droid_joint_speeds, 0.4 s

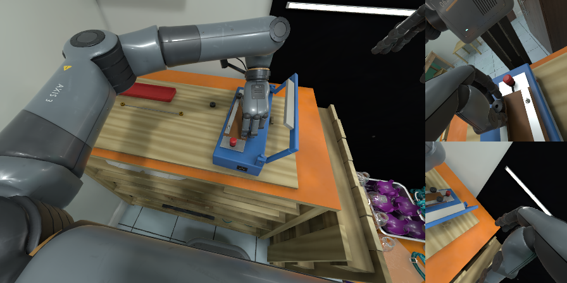R joints 47 92 -10 117 96 -84 28, 522 -303 320, 0 0 -100, 97 26 0, 96, tips 17 -13 122, 29 106 123, 6 107 125, -18 107 121. L joints 91 35 -73 84 133 -98 -98, 472 -21 111, 0 -1 -100, 98 20 0, 27, tips 17 -25 123, 25 -68 125, 6 -68 124, -13 -40 66. Torso joints 594. Base. Camera 123 15 481, 59 12 -80, 19 -98 0

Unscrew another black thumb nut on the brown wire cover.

[0.01, -0.01, -0.01, 0.00, 0.00, -0.01, 0.01, 0.00, 0.000, 0.000, 0.000, 0.000, 0.000, 0.000, 0.000, 0.000, 0.000, 0.000, 0.000, 0.000, 0.00, 0.01, 0.00, 0.00, 0.00, 0.00, 0.00, 0.80, 0.000, -0.011, 0.000, 0.000, 0.013, 0.000, 0.000, 0.013, 0.000, 0.000, 0.000, 0.000, 0.000, 0.000, 0.000, 0.000]
